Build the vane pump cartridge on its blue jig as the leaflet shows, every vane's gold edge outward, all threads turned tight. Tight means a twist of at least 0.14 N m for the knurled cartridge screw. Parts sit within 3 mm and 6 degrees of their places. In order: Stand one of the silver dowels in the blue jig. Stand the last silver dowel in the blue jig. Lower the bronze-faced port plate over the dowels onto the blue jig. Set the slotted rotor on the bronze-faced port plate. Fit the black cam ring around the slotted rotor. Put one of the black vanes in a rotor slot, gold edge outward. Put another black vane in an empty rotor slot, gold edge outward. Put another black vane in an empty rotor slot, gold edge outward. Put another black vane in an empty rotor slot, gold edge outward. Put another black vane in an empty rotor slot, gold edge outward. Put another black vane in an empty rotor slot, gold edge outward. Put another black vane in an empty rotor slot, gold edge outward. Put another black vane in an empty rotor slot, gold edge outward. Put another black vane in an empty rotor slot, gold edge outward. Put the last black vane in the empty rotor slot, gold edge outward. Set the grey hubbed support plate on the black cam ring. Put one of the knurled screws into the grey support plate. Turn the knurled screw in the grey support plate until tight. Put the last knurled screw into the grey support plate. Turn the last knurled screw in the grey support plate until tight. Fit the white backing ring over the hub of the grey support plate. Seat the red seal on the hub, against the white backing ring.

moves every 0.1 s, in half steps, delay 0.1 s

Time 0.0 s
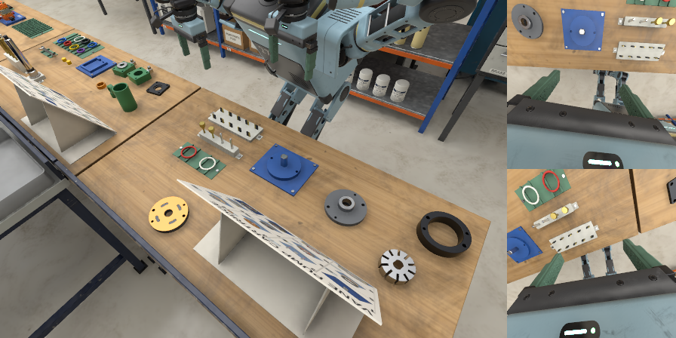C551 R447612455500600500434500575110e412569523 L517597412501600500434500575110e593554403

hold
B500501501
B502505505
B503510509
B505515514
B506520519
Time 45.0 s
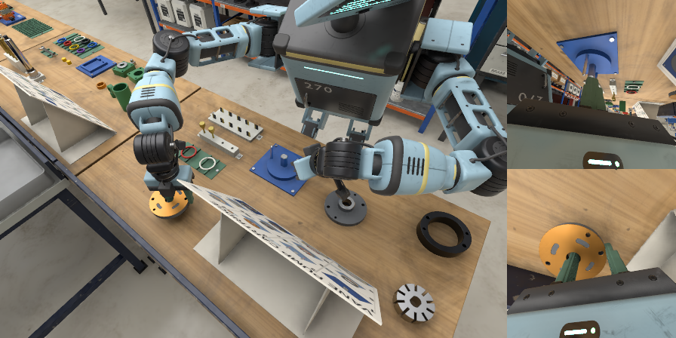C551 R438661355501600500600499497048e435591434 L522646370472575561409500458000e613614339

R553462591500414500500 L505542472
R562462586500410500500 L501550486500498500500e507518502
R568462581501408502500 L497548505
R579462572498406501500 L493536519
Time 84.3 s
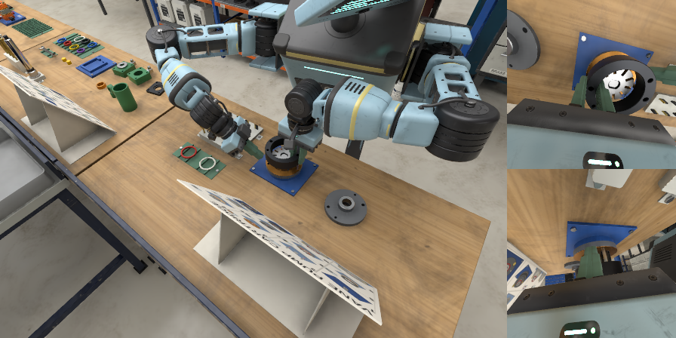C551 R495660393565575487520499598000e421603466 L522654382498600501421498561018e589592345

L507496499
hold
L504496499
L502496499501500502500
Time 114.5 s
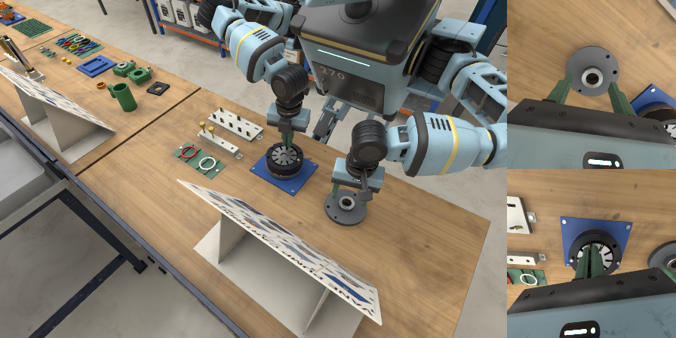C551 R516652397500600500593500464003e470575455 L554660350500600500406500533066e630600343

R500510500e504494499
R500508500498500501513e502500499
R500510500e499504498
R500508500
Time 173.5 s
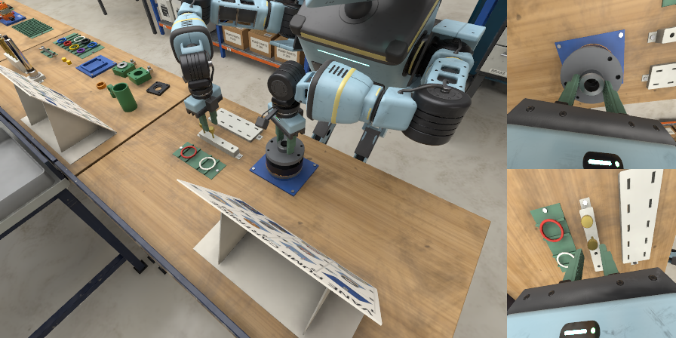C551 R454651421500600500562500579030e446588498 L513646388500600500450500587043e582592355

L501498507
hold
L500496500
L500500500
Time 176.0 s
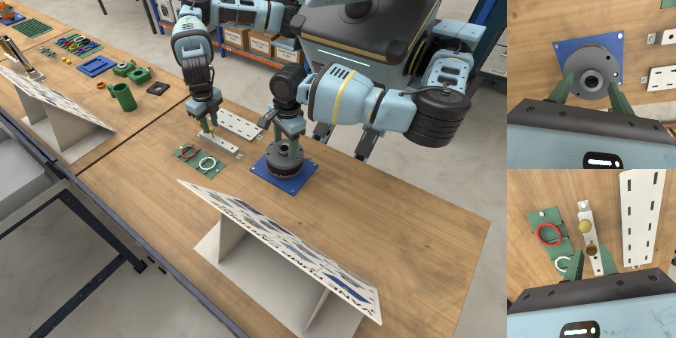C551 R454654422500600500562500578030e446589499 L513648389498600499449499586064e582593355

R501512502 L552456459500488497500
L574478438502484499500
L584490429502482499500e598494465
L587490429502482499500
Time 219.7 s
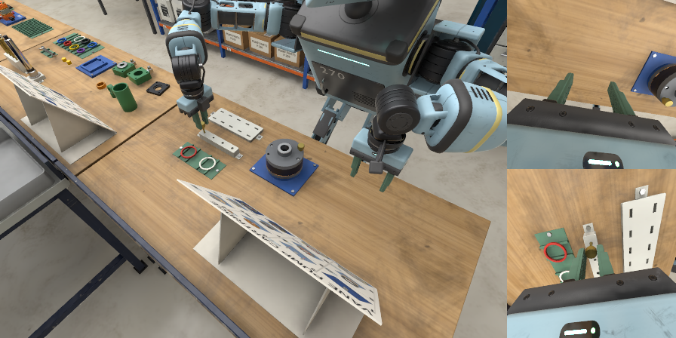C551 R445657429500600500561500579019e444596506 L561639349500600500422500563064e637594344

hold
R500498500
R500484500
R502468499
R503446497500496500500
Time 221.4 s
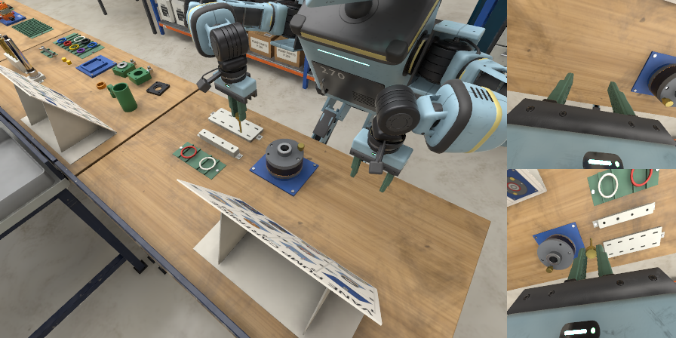C551 R483627401500600500420500560019e453583474 L561639349500600500422500563064e637593344

R576492447500410500500e543496430
R565506453500422500500
R549518464500440500500
R529534478500462500500
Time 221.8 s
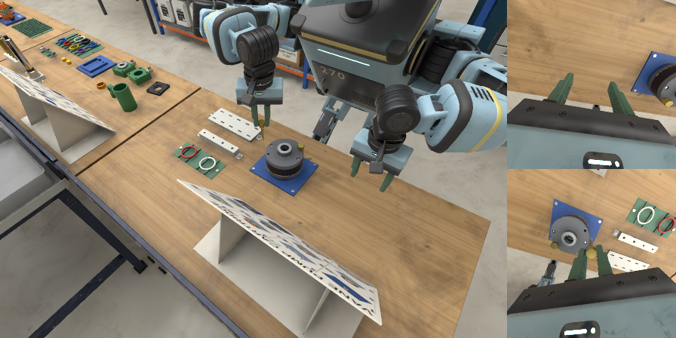C551 R499626390500600500400500502019e462583459 L561639349500600500422500563064e637593344

R512544490499482498500
R503542497
R500534500
R500518500
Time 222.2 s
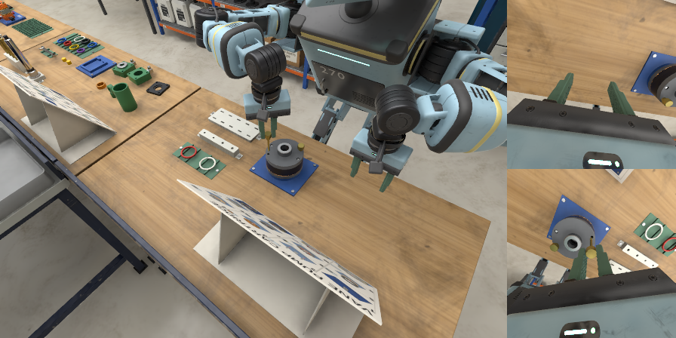C551 R501634388500600500401500489019e463588455 L561639349500600500422500563064e637593344

R500506500
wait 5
R498500501
R497504503
R497508505
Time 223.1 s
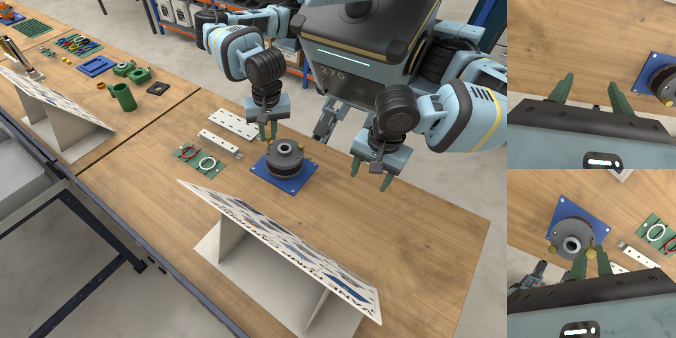C551 R501636388500600500401500489019e463589455 L561639349500600500422500563064e637593344

R497508503
R500508500
R500508500
R498510501
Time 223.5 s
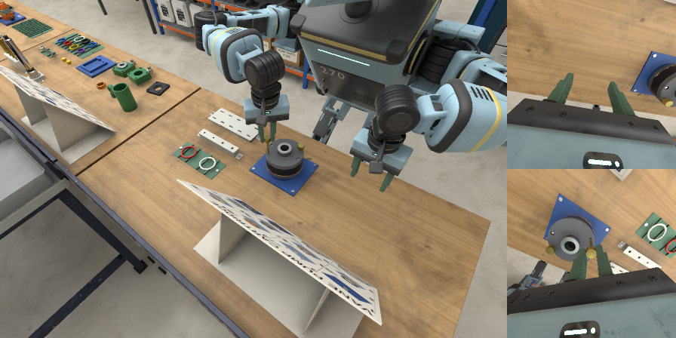C551 R501638389500600500401500489019e462590456 L561639349500600500422500563064e637593344

R498510501
R498510501
R498508501
R498508501
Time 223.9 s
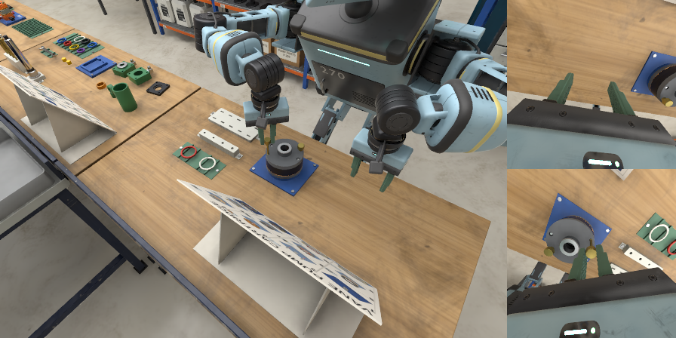C551 R501640389500600499401500489019e462591456 L561639349500600500422500563064e637593344

R500504500
R502504499
R505504496
R505508496
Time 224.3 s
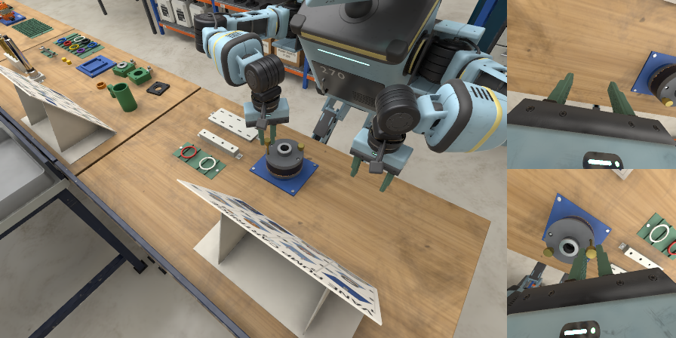C551 R501640389500600500401500490019e462591456 L561639350500600500422500563064e637593344

R503510497500498500500
R502508499
R502508499
R500510500
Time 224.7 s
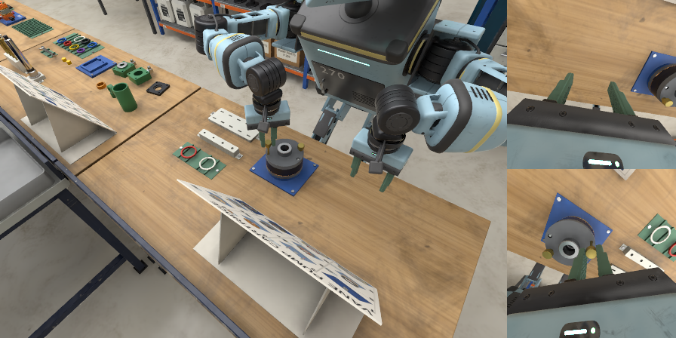C551 R501642388500600500401500489019e462592455 L561639349500600500422500563064e637593344

R500510500
R500508500
R498504501
R497502503
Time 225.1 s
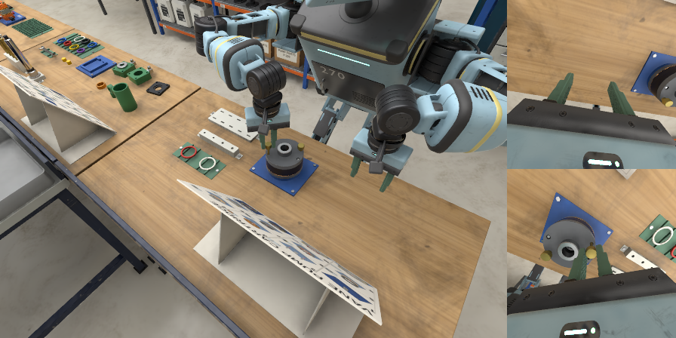C551 R501644388500600500401500489019e462593455 L561639349500600500422500563064e637593344

R495502504
R497504505
R498508504
R500510500
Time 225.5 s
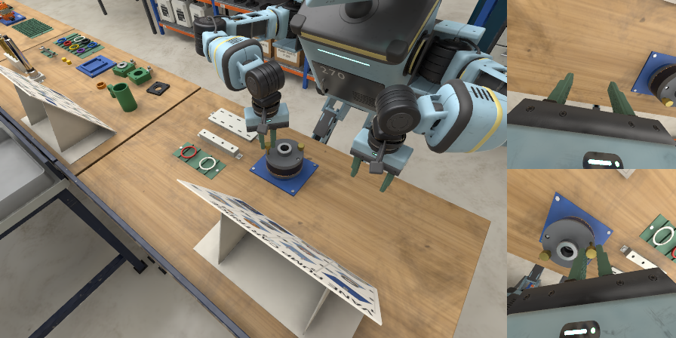C551 R501645389500600499401500489019e461594456 L561639349500600500422500563064e637593344

R500510497
R502510499
R500508500
R500508500
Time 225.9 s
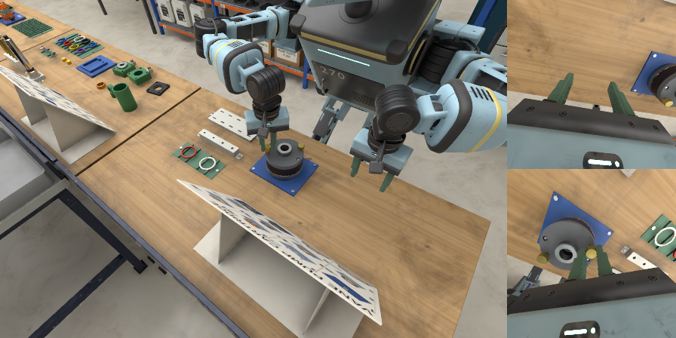C551 R501647389500600500401500489019e461595455 L561639349500600500422500563064e637593344

R500508500e499500498
R500510500e499500498
R500510500
R500508500
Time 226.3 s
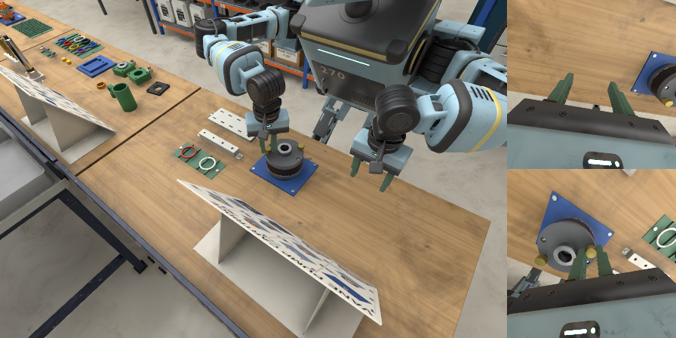C551 R501649389500600500401500489019e461595455 L561639349500600500422500563064e637593344

hold
hold
hold
R500506500500530500500
R500506500500562500500
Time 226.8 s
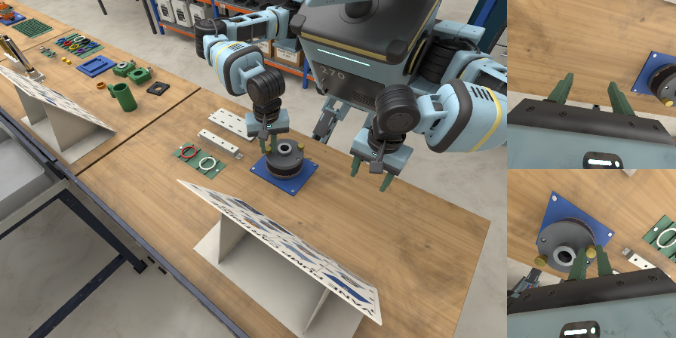C551 R501649389500600500401500489019e461595456 L561639349500600500422500563064e637593344

R500506500500588500500e503490500
R500506500500602500500
R500506500500610500500
R500506500500610500500
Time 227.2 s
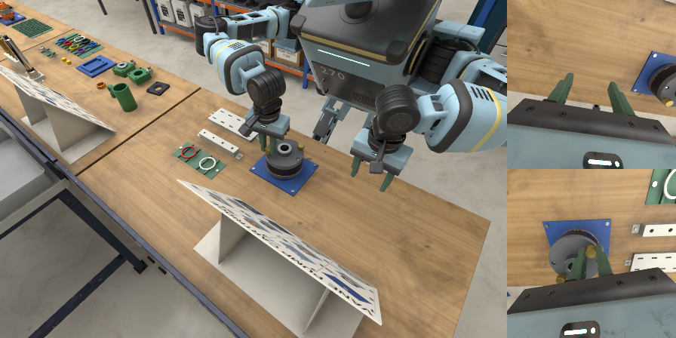C551 R501649389500600500411500546019e462594456 L562639349500600500422500563064e637594344

R498506501498612501500e503486500
R498506501498608501500
R498506501500582500500
R500506503500554500500
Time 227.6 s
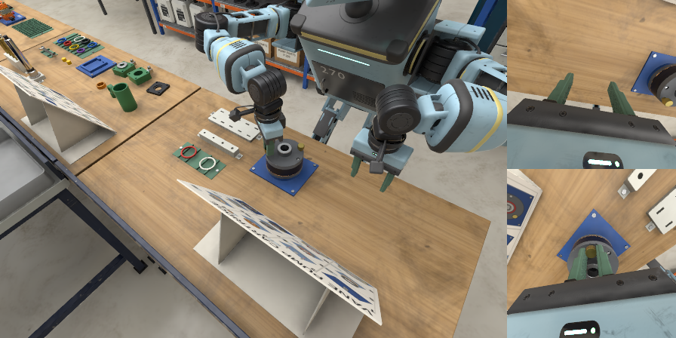C551 R501649388499600499472500596019e462591456 L561639349500600500422500563064e637593344

R500506503500540500500
R500506503502536499500
R498506504502536499500
R498506504500542500500
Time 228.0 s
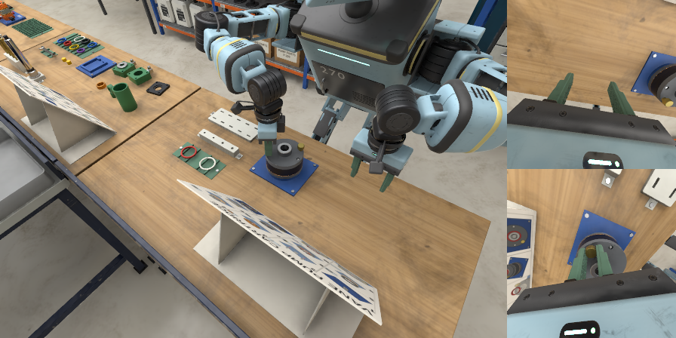C551 R501649388500600499506501600019e463590455 L561639349500600500422500563064e637593344

R500506503500568500500e501492502
R500506503500596500500
R500506503500610500500
R500506503499612498500e503484503
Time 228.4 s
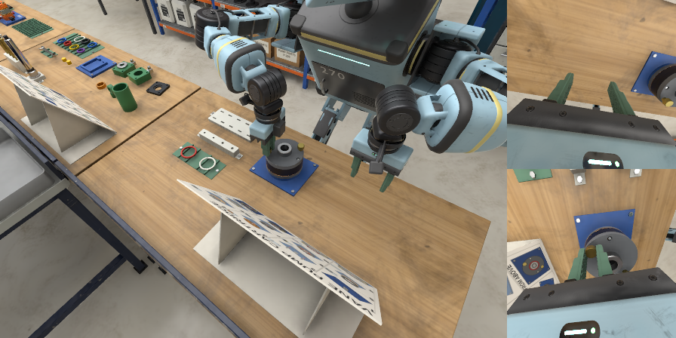C551 R501649388499600499553501585019e463589455 L561639349500600500422500563064e637594344

R500506503499612498500
R501506504500610500500
R501506504502610499500
R501506504502610499500e506484500
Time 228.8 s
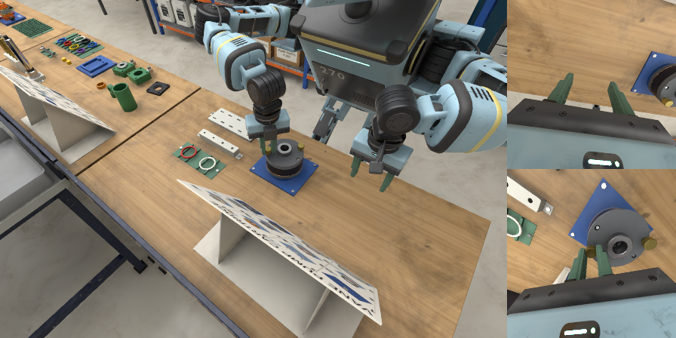C551 R501649388500600499600501509019e464585456 L561639349500600500422500563064e637593344

R501506504500610500500
R501506504500612500500
R501506504502610499500e508480501
R503506503502610499500
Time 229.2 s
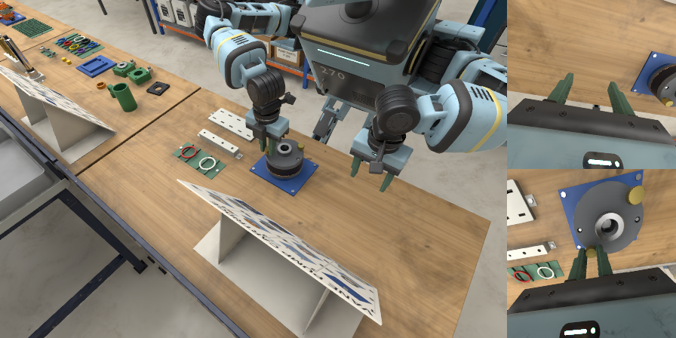C551 R501649388499600499574500433019e465582456 L561639349500600500422500563064e637593344

R503506503502612499500
R503506503502612499500
R503506503499612498500e510478502
R503506503499608498500
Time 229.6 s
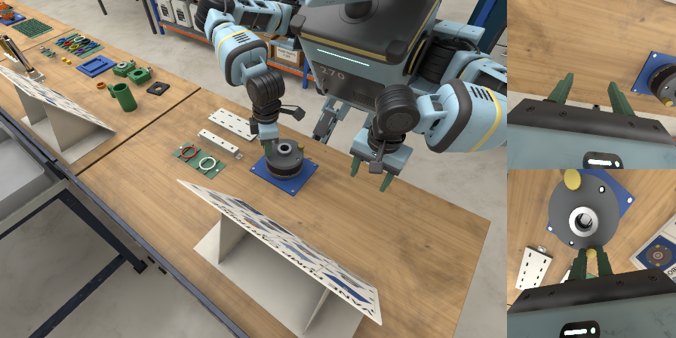C551 R500649388499600500512500401019e467577456 L561639349500600500422500563064e637594344

R503506503500594500500
R501506502502576499500
R503506500502544499500
R503506500500516500500
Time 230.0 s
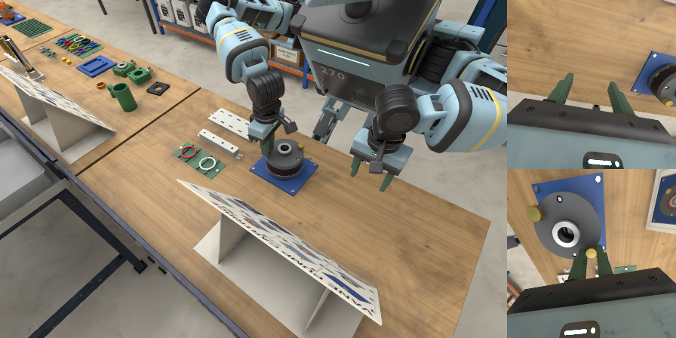C551 R500649388500600500442500418019e469573456 L561639350500600500422500563064e637593344

hold
hold
R500500500
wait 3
R502502499500472500510
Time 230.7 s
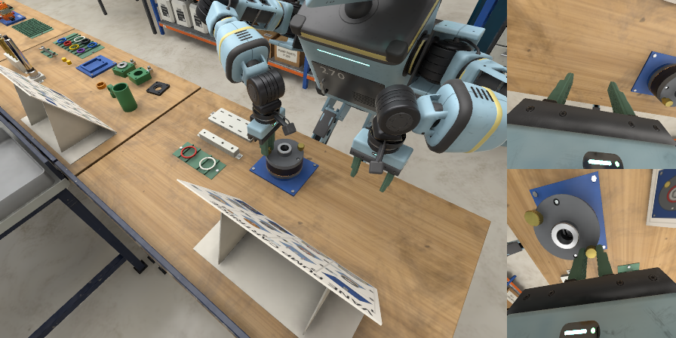C551 R500649388499600500440499420019e470573456 L561639349500600500422500563064e637594344

R503506500500442500508
R503506500502418499500
R500502500502404499500
R497500500500396500500
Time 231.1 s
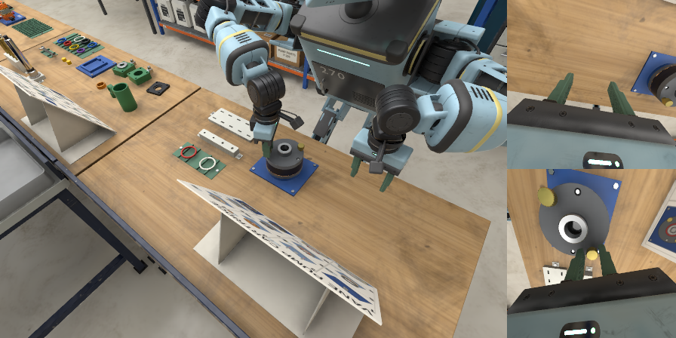C551 R501650388500600500483500401027e468576456 L561639349500600500422500563064e637593344

R500500500500396500500
R500500500500396500500e493514501
R500502500500396500500
R500500500500396500500
